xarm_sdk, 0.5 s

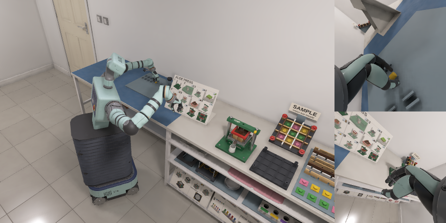R 459 -400 312, -1 0 -100, 100 8 -1, 17, tips 13 24 105, 20 54 105, 5 54 105. L 607 452 28, 0 0 -100, -49 87 0, 16, tips 13 -20 104, 13 -60 105, 5 -37 62. Base. Camera -60 -1514 1240, 30 74 -61, 93 -36 3
right.set_servo_cartesian([458.9, -399.9, 312.1, -179.7, 0.2, 94.5])
right.set_gripper_position(185)
right.move_thumb(13.0, 24.2, 104.5)
right.move_index(19.8, 54.3, 105.2)
right.move_middle(5.4, 54.4, 105.1)
left.set_servo_cartesian([607.3, 451.5, 27.8, 179.8, 0.0, -150.5])
left.set_gripper_position(170)
left.move_thumb(13.1, -19.5, 104.0)
left.move_index(13.2, -59.9, 105.3)
left.move_middle(5.4, -36.5, 62.3)
base.move(0.0, 0.0, 0.0)

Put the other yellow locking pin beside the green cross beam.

right.set_servo_cartesian([458.7, -400.0, 312.2, -179.7, 0.2, 94.5])
right.set_gripper_position(187)
right.move_thumb(13.1, 24.0, 104.5)
left.set_servo_cartesian([606.8, 451.6, 27.6, 179.7, 0.1, -150.4])
left.move_thumb(13.1, -19.6, 104.0)
left.move_index(13.2, -60.2, 105.2)
left.move_middle(5.4, -36.6, 62.4)
base.move(0.0, 0.1, 0.0)
